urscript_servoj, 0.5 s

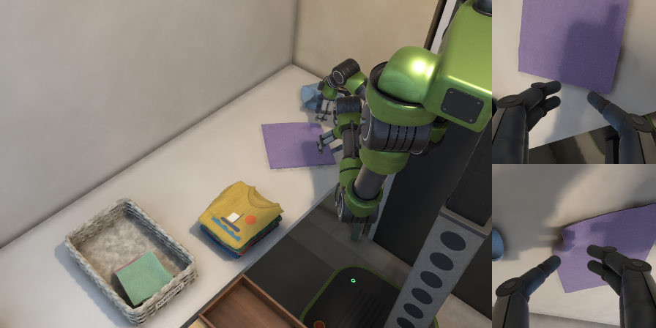R joints 11 -1 109 -10 -73 -138, 518 -283 902, 12 25 -96, -68 72 11, 35, tips 0 -26 146, 12 25 147, -12 25 147. L joints -53 7 101 14 -92 100, 385 -136 904, 42 14 -90, -58 -72 -39, 35, tips 0 26 146, 12 -25 147, -12 -25 147. Torso joints 687. Base. Camera -140 978 2050, 44 -54 -72, -77 -64 1
servoj([0.1838, -0.0171, 1.9043, -0.1787, -1.2740, -2.4056]) # right
rq_move(185) # right
set_thumb([0.000, -0.026, 0.146]) # right
set_index([0.012, 0.025, 0.147]) # right
set_middle([-0.012, 0.025, 0.147]) # right
servoj([-0.9319, 0.1204, 1.7626, 0.2512, -1.6138, 1.7431]) # left
rq_move(185) # left
set_thumb([0.000, 0.026, 0.146]) # left
set_index([0.012, -0.025, 0.147]) # left
set_middle([-0.012, -0.025, 0.147]) # left
set_torso([0.687])
set_base([0.000, 0.000, 0.0000])

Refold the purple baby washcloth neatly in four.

servoj([0.1378, -0.0227, 1.9295, -0.2481, -1.3250, -2.3954]) # right
rq_move(184) # right
set_middle([-0.012, 0.026, 0.147]) # right
servoj([-0.7928, 0.1387, 1.7836, 0.3139, -1.6045, 1.8488]) # left
rq_move(184) # left
set_thumb([0.000, 0.027, 0.146]) # left
set_base([0.000, 0.000, -0.0005])
